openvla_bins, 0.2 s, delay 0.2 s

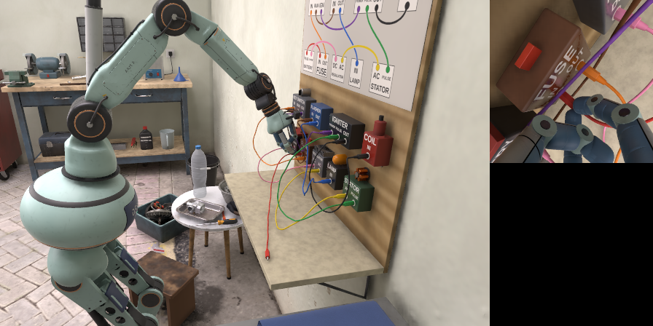R 172 -45 1214, 51 84 21, -84 53 -11, 16, tips 0 28 102, 8 6 145, -8 7 145. Base. Camera 547, 1 -93 -37

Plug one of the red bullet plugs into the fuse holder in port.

130 128 129 128 128 128 9 128 128 128 128 128 128 128 128 128 128 128 128
